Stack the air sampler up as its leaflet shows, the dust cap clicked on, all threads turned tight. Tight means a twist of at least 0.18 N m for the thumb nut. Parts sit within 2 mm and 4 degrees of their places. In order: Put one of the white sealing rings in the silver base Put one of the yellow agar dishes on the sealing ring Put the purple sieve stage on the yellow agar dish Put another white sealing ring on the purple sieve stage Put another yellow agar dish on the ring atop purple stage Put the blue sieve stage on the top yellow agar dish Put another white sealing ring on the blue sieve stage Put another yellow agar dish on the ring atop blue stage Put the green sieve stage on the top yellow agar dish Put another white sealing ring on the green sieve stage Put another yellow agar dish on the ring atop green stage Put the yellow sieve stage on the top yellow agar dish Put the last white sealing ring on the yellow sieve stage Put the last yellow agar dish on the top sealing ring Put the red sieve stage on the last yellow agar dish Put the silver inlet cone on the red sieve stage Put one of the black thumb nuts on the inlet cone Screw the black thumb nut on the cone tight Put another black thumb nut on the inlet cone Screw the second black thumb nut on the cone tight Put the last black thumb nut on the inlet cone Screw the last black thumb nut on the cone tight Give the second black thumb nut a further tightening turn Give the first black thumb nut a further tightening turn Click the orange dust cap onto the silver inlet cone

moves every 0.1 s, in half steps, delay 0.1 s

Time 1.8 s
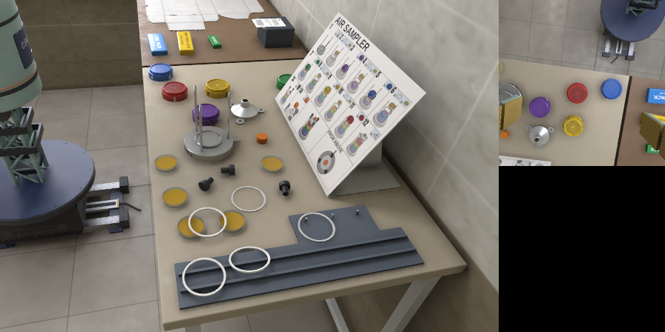C541 R445575507500600500476500597176e361411530

hold
B505500500
B517500500
B533500500
B546500500
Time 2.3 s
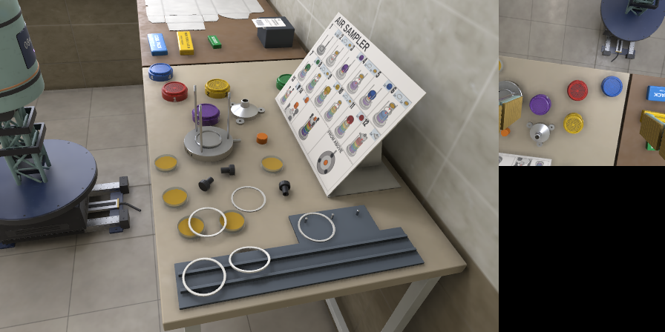C541 R451575508501600500476500597176e367411532

B551500500
B548500500
B539501500
B524501500
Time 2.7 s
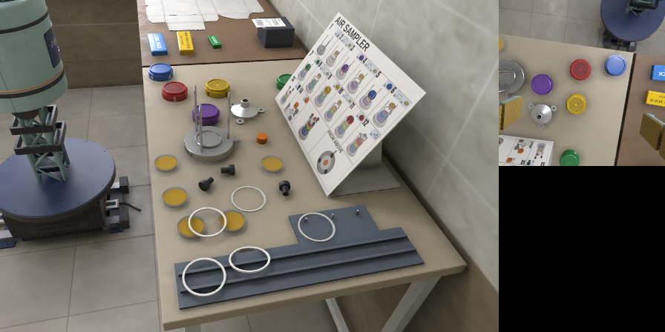C541 R468575512500600500476500597176e382411536

hold
hold
hold
hold
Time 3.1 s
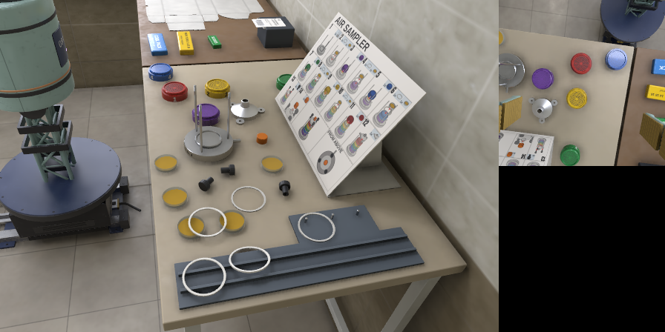C541 R472575514500600500476500597176e388411537

hold
hold
R507506481
R513514459500498500460
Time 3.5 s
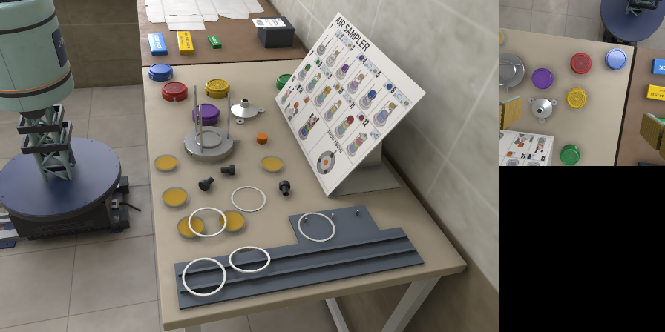C541 R472575512500600500476500597176e388411537

R523522430500498500460
R528528412500498500460
R533532400
R532534399498498499460
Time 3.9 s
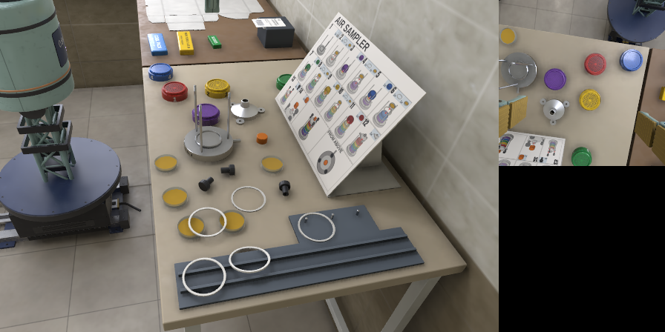C541 R477580498499600501475499597158e394415530

R533532400498498499460
R532532399496498499460
R534532396495498497464
R532532399495498497500
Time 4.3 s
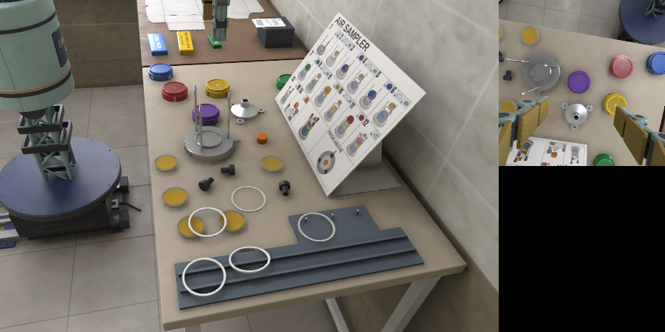C541 R484587475499600502473498596093e405426514

R532532399
R534534398497498497500
R532532399
R532532399495496497500
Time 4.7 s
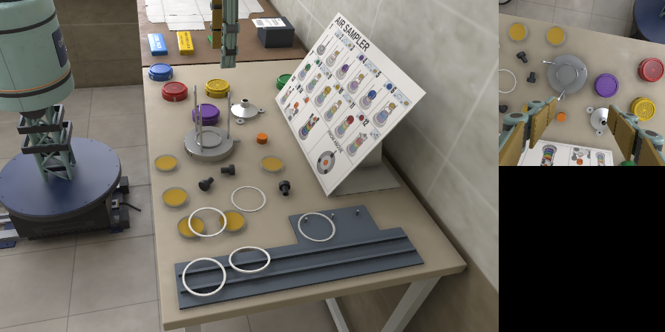C541 R491594454499600502472498596086e413436501

R533532400
R534532398496498499500
R534532398
R534534398497498497500
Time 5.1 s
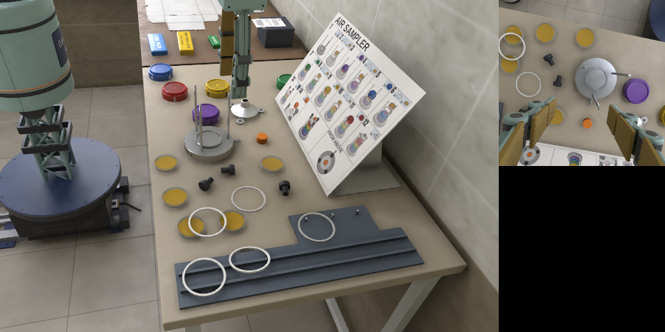C541 R497599436499600502470498595086e418445491

R533538400
R532546403495496497500
R530560412
R527572421495498497500
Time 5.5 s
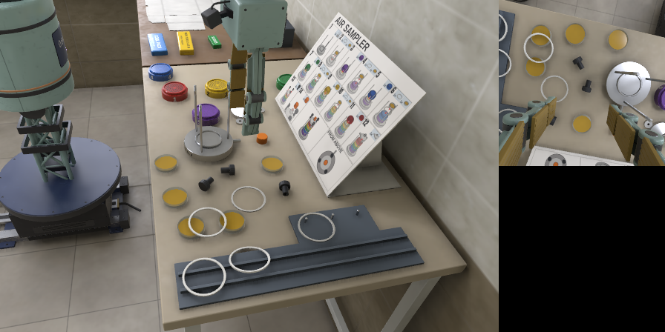C541 R504609414499600502468498595086e426464475

R524584432
R519594446
R514600464
R510600476
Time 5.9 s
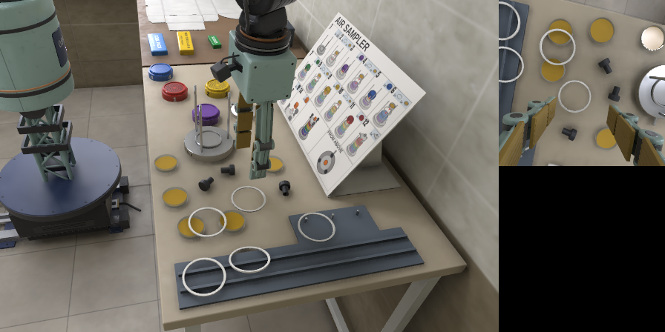C541 R508628402499600502468498595086e432481465

R507582488495498497500
R503558495
R501526502
hold
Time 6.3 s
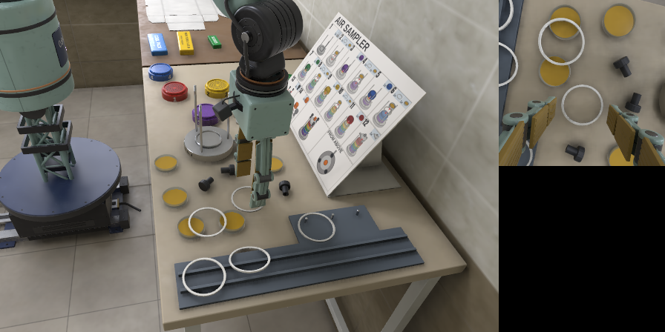C541 R509641400499600501467499594086e434489462

hold
hold
hold
hold
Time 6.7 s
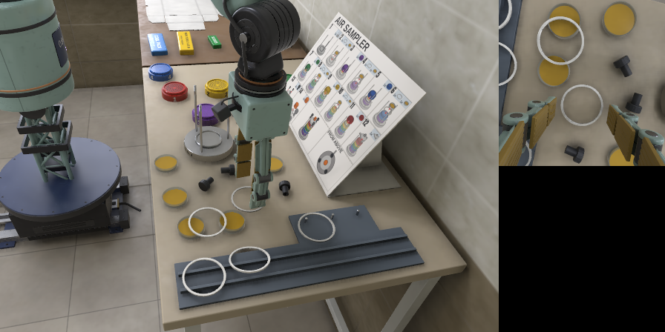C541 R509640400500600500467500594086e434488462

hold
R499502498
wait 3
R501512502
R501526502
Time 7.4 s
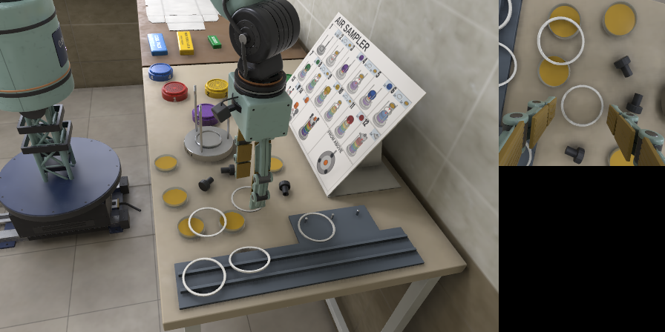C541 R509641400500600500467500594086e434489462

R501532502
R502526499
R500516500
R500514500
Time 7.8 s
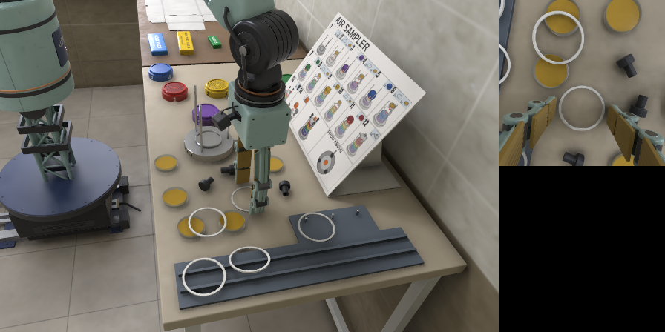C541 R509646400500600500467500594086e436492461

R498508501
R500506500
R500506500
hold
R500506500500500500490
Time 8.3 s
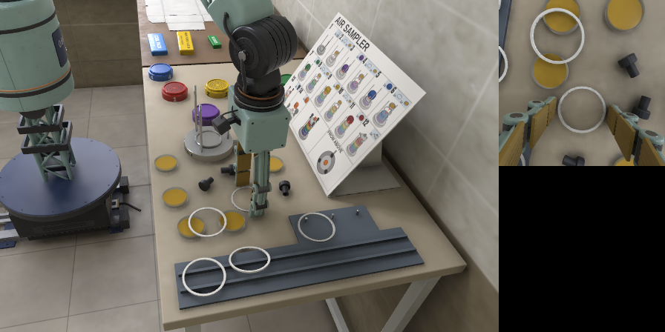C541 R509648400500600500467500594086e436493461

R500506500500500500490
R500506500500500500490
hold
R500508500500500500497
hold
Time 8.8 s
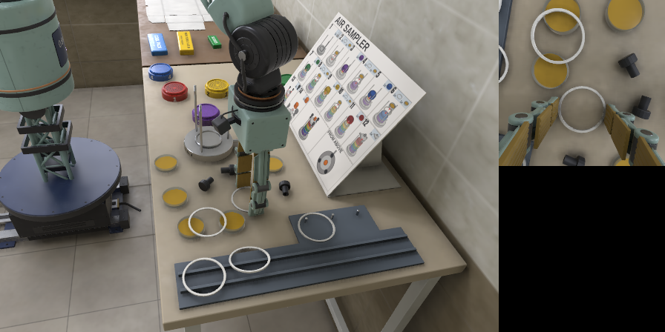C541 R509647400500600500467500594077e436493461

R499506502500500500496
hold
hold
R500508500
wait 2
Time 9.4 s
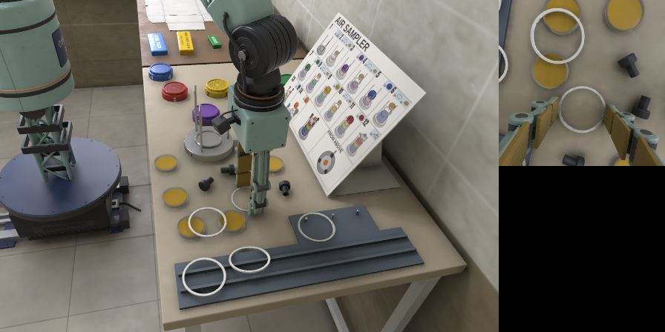C541 R509647400500600500467500594076e436493461

R500484500
R498458501
R497420505
R493398512
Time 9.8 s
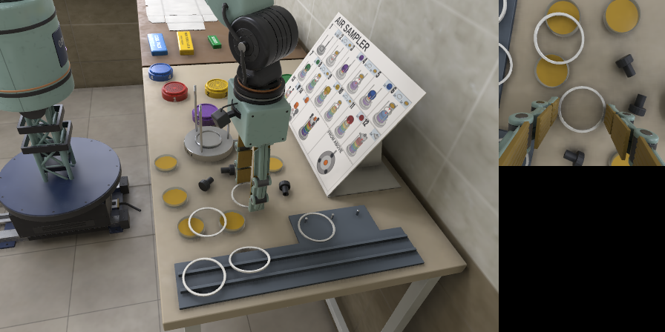C541 R509640401501600499467501594076e434487463

R487390525501502502500
R479392535
R469404551503504503500
R461414564503504503500
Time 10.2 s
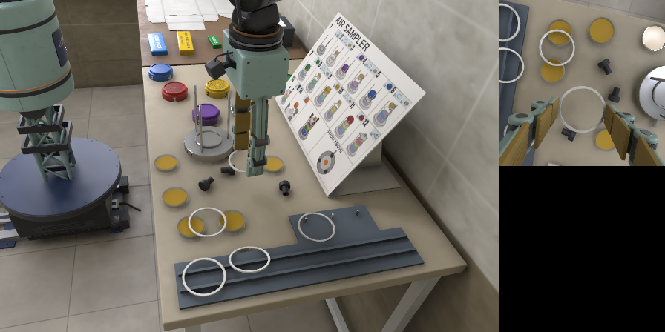C541 R506620406501600498468502595076e429473468

R454428578503504503500
R451440588503504503500
R446454593503506503500
R445464596
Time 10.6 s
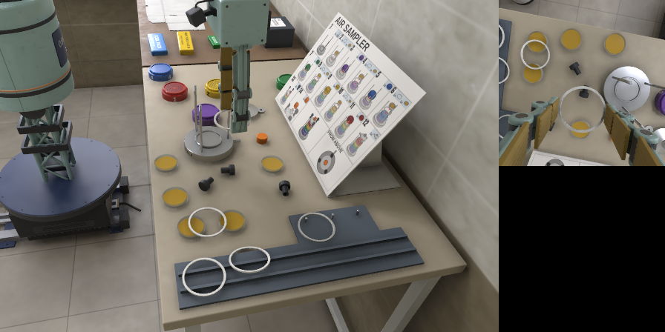C541 R495605424502600498472502596076e418450483

R443468596506506505500
R446474593506506505500
R459492571
R474510545503502503500
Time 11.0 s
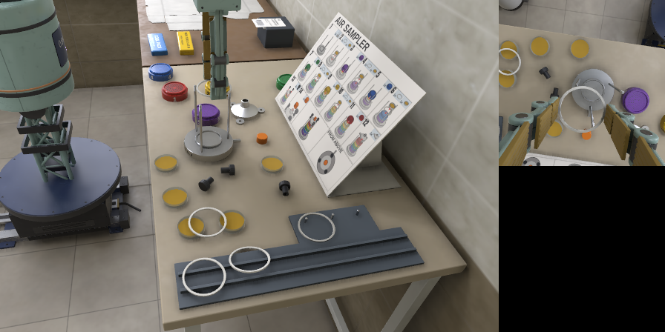C541 R484600442501600498475502597076e411437494

R489516520
hold
hold
hold
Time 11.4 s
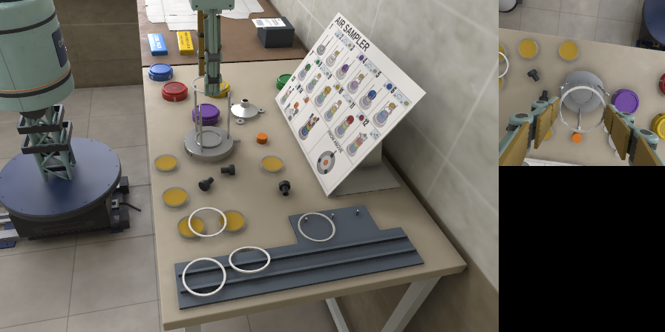C541 R483602445500600500476500597076e411438494

R500520500
R500542500
R500568500
R500580500
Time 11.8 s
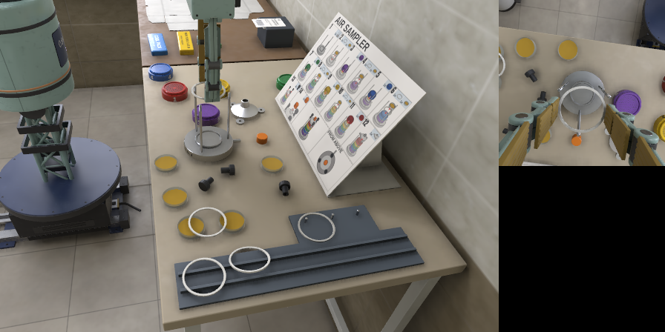C541 R483608445500600500476500597076e413440493

R500588500
R500590500
R501588502
R500584500
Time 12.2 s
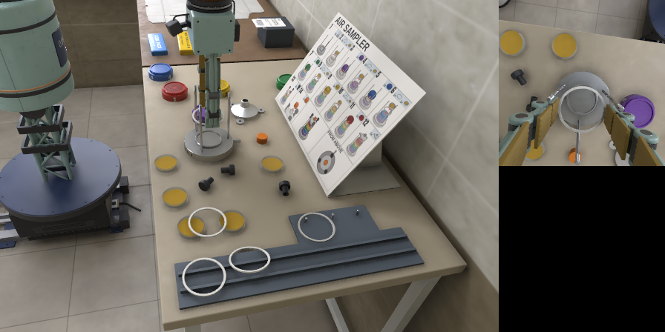C541 R483628445499600500476500597076e422452487

R500568500
R500548500
R500524500
hold
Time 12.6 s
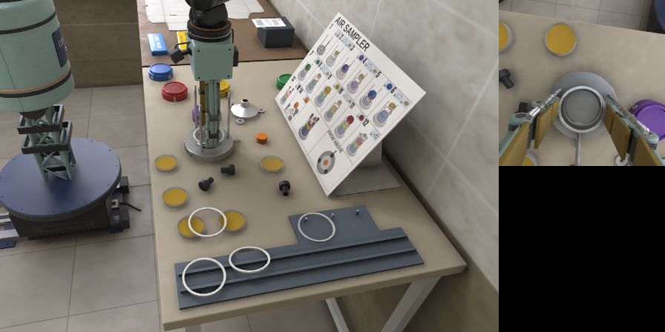C541 R483639445500600500476500597076e426457484

hold
hold
R500504500
R500506500
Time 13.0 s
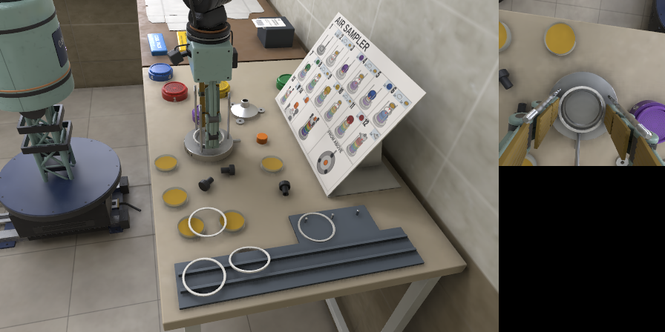C541 R483639445500600500476500597076e427458484

R500510500
R500510500
R500508500
R500506500
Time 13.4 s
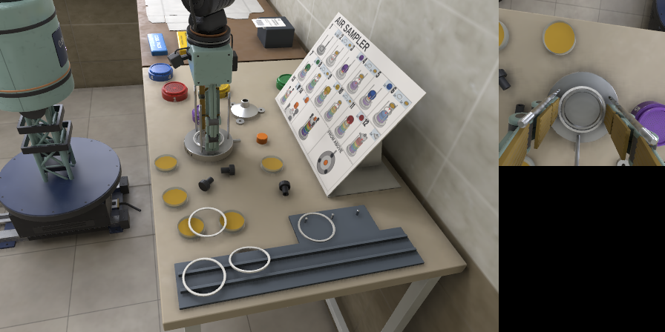C541 R483641445500600500476500597076e427459483

hold
hold
hold
R500500500500500500510
hold
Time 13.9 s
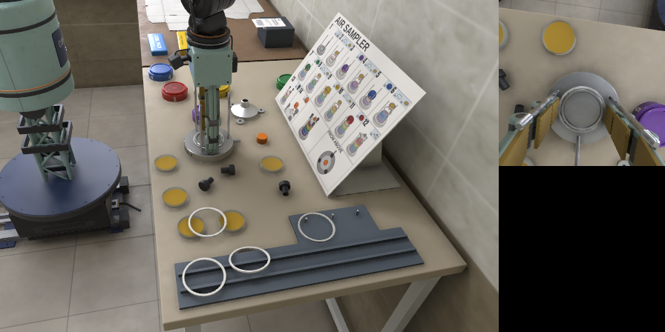C541 R483642445500600500476500597076e428460483

hold
hold
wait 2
R500480500
R500456500
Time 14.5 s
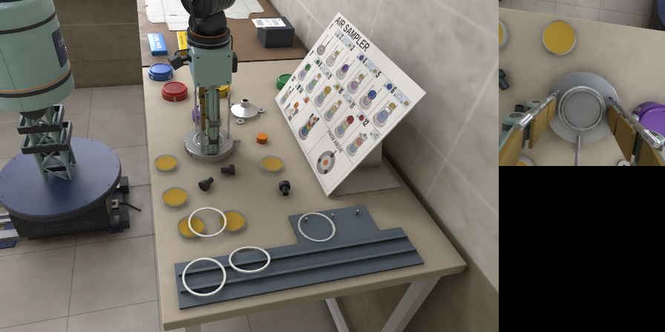C541 R483642445500600500476500597087e428460483

R500424500
R500406500
R500394500
R500390500
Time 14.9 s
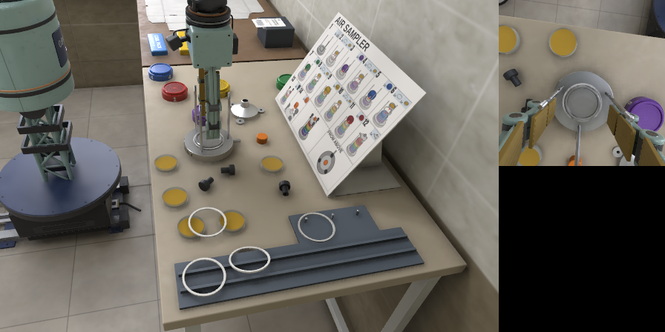C541 R483628445501600499476501597087e422451487

R499392498
R494398495
R481422485
R464456471502500501481
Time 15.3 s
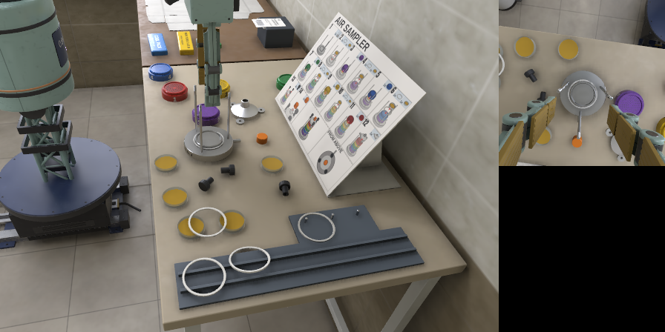C541 R482606444501600499476501597087e412439493

R447504455
R436544446
R436570446501500502500
R440578447
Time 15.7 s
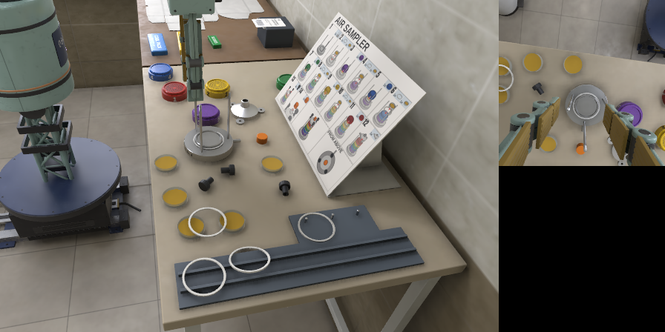C541 R471606435501600501476500597068e406439486

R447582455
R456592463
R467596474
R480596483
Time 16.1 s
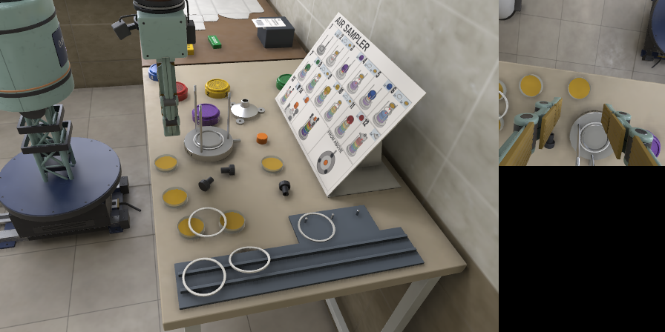C541 R461623426500600501475499597068e408448474

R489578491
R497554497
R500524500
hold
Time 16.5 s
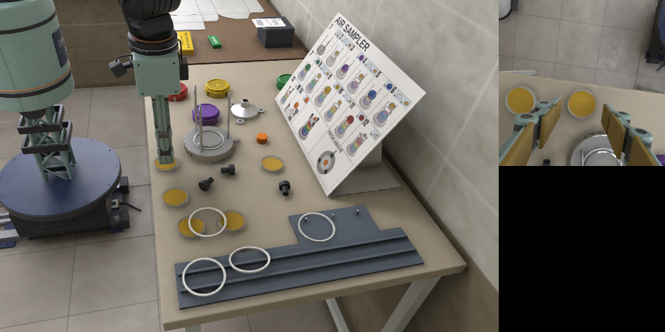C541 R459638425500600501475499597068e412455469

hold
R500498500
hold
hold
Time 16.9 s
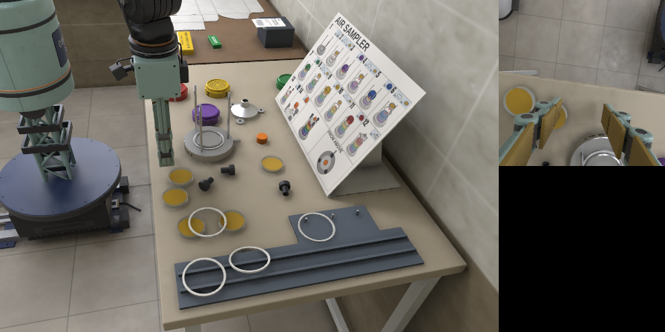C541 R459638425500600500475500597068e412455469

R507498494500490500500
R514496485500476500500
R526494474500458500500
R531494466500446500500
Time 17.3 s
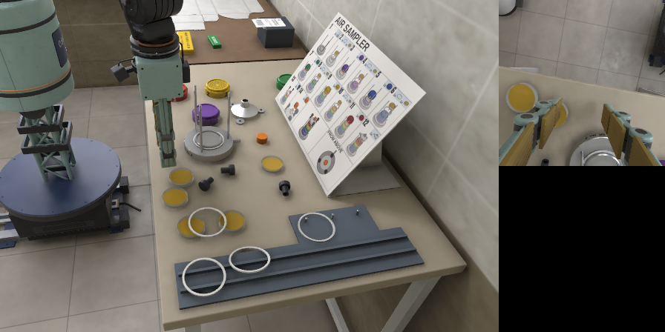C541 R461638423500600500465500594068e413456469

R537496462500440500500
R535498464500442500500
R527506473499456498500
R516512483498472499500
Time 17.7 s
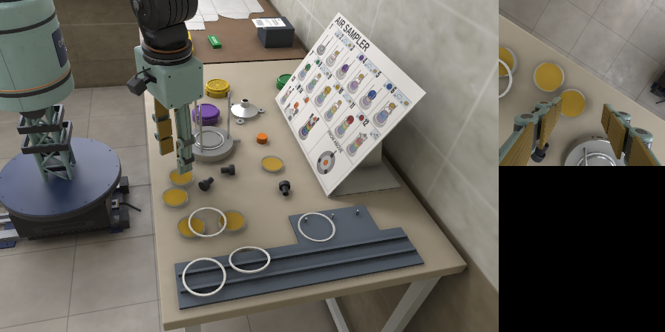C541 R468637415499600501430499571068e415461466

R506512492498488499500
hold
hold
hold
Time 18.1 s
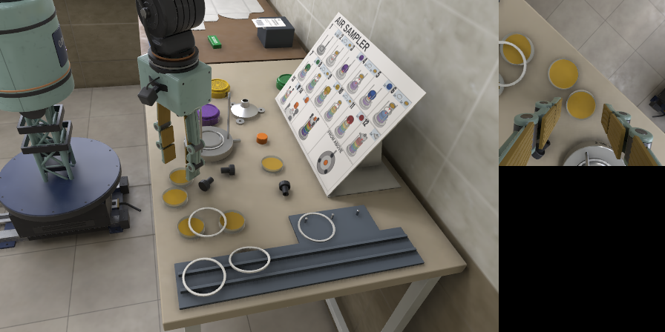C541 R469639414500600500424500565068e416462465

R500514500
R502526499
R502532499
R502524499
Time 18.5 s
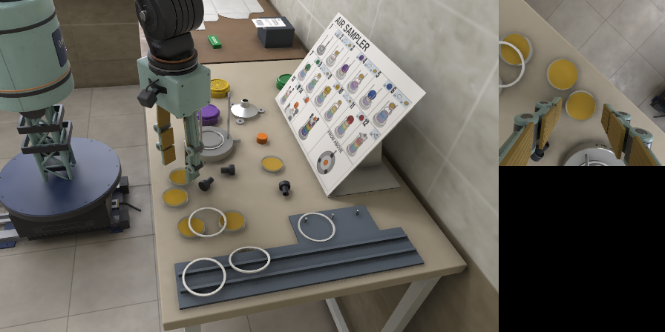C541 R469642414500600500424500566068e417465464

R500516500
R500514500
R500508500
R500506500
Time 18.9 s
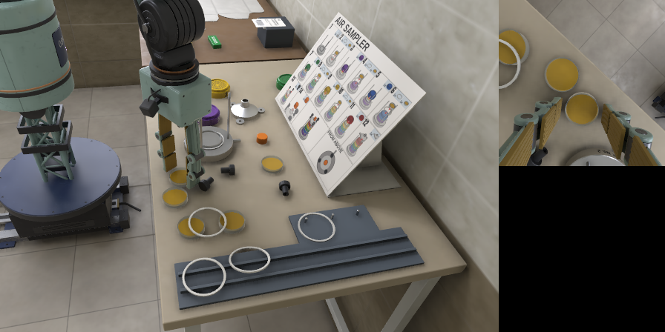C541 R469646414500600500425500566068e418467463

hold
R500500500500500500483
hold
hold
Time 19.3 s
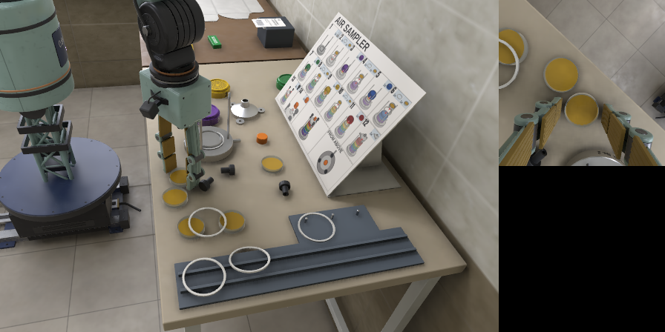C541 R469646414500600500425500566068e418467463

hold
hold
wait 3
R500480500
R500454500
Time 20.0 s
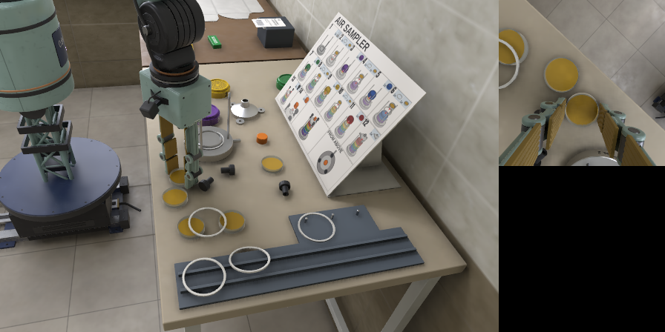C541 R469646414500600500425500566054e418467463

R500420500
R500402500
R501388502
R502386508502504501500
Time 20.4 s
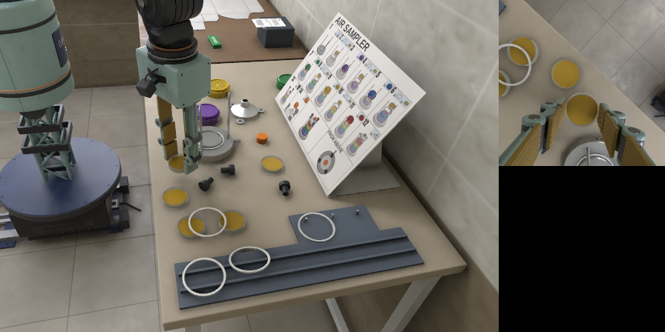C541 R469632414500600499425501566054e414458468

R506388515502508501500
R512394526501514502500
R520406546501526502500
R528426567502538501500
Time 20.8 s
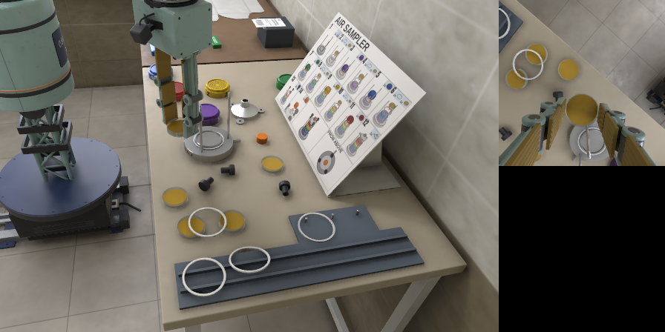C541 R471606418501600499430501571054e405442480

R536452587502548501500
R541476596502552501500
R541496594502550501500
R534510580502542499500
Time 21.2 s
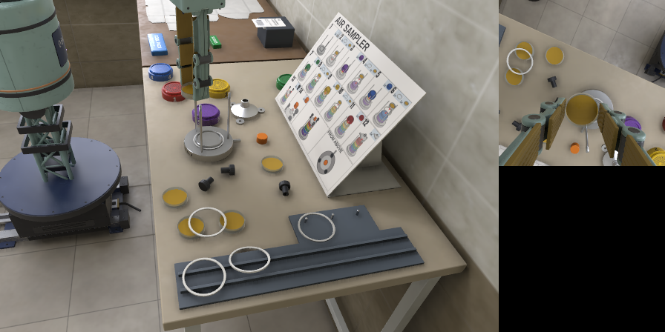C541 R479597435500600499458501591054e408436492

R524546551504530499500
R512586526504516499500
R504614507
R499616502
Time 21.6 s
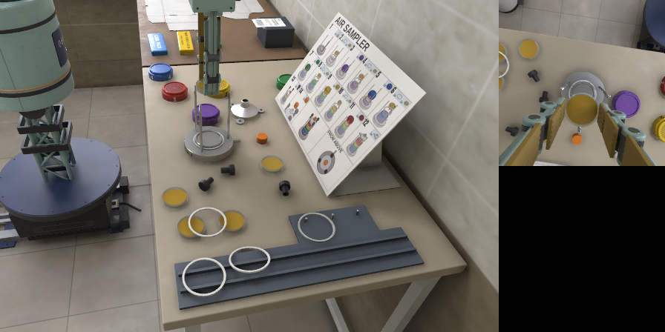C541 R483609445499600500476500597054e416443491

R500612500
R500608500
R498584501
R498558499
